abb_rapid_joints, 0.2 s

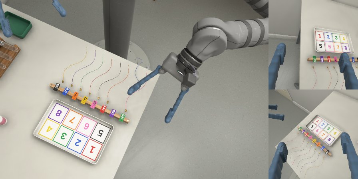R joints 81 54 -52 143 -127 94 18, 422 -93 1164, 50 52 -69, 68 -73 -5, 124. L joints 25 72 -25 139 76 -72 -113, 490 249 1013, 66 -34 -68, -29 -94 19, 124. Camera 691 195 1669, -33 -1 -94, -29 95 9
T_ROB_R: MoveAbsJ [81.0,54.3,-51.7,142.8,-127.2,93.7,18.4], vmax, fine, tool0;
T_ROB_R: g_MoveTo 124.0;
T_ROB_L: MoveAbsJ [24.7,71.8,-25.1,139.4,76.0,-72.3,-112.9], vmax, fine, tool0;
T_ROB_L: g_MoveTo 124.0;

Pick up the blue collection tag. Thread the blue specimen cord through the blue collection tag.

T_ROB_R: g_MoveTo 84.0;
T_ROB_L: g_MoveTo 84.0;
